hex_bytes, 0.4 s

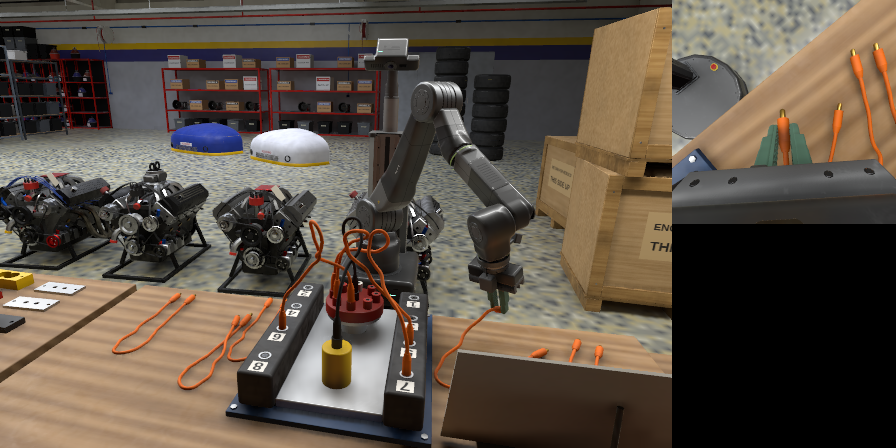R 390 487 951, 27 94 20, 68 -4 -73, 14. Base. Camera 577, 0 29 96, 100 -1 0

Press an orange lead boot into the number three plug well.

7E662A6C4801356715FED800800800
